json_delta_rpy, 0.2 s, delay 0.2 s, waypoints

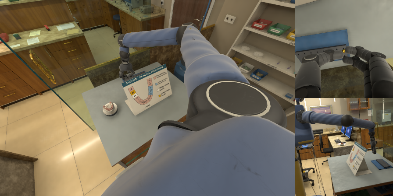R 829 -505 989, 11 -1 -99, 43 90 4, 0, tips 0 -13 159, 15 12 160, -15 7 159. Base. Head -45 52. Camera 111 -63 1725, 43 -43 -79, -71 -71 0

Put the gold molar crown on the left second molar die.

{"arm": {"position": {"x": -15.8, "y": 100.6, "z": 5.6}, "rotation": {"roll": 0.2, "pitch": 0.3, "yaw": 0.4}, "thumb": {"thumb_x": 0.0, "thumb_y": 2.3, "thumb_z": -1.3}, "index": {"index_x": 0.0, "index_y": -4.7, "index_z": -2.7}, "middle": {"middle_x": 0.0, "middle_y": -0.2, "middle_z": -0.2}}, "base": {"forward": -0.1, "left": -0.1, "turn_left": 0.0}}
